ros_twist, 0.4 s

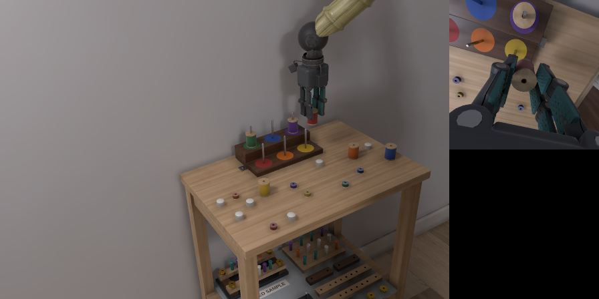R 780 -114 152, 0 -1 -100, -23 -97 1, 30. Base. Camera -37 897 776, 68 -54 -50, -66 -75 -8

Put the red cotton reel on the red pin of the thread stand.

twist: {linear: {x: 0.061, y: 0.222, z: 0.035}, angular: {x: 0.00, y: 0.00, z: 0.00}}
gripper: {position: 0.025}
cmd_vel: {linear: {x: 0.000, y: 0.000}, angular: {z: 0.000}}
